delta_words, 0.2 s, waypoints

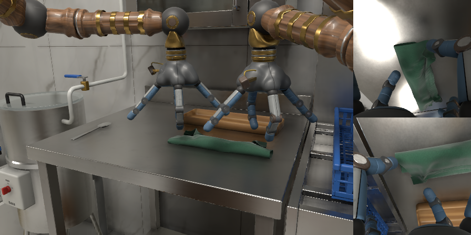R 220 249 760, 3 100 2, -13 -1 99, 77, tips 0 -49 179, 146 0 157, 0 48 179, -145 0 159. L 1 250 878, 2 100 2, -3 -1 100, 78, tips 0 48 179, 146 0 158, 0 -49 179, -143 0 160. Camera 321, -1 27 96, 100 3 0

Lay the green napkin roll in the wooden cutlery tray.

R left 3 up 3 near 13 tipnear 1 cw 19 tipleft 1t500500500i500500500m500501500r499500499 L left 8 up 3 near 8 tipnear 1 cw 13 tipleft 2t500500500i500500501m500499500r497500497
